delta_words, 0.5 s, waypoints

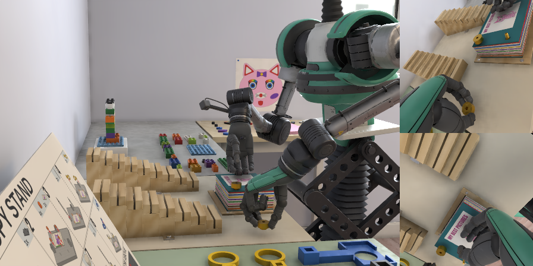R 100 297 1211, 1 35 -94, -6 94 35, 14, tips 15 32 124, 21 61 125, 4 61 125, -13 62 121, -28 64 110. L 144 359 960, -1 100 0, 86 1 -51, 17, tips 15 -32 124, 24 -63 124, 6 -65 124, -10 -40 60, -21 -40 55. Base. Camera 391, 0 17 98, 100 -1 0

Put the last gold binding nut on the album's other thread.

R down 5 tipaway 0 open 4t500501500i500500500m500509502r500500500 L right 7 up 69 away 57 cw 3 close 15t503474490i497512496m500513495r499499496l500499497 B500500500
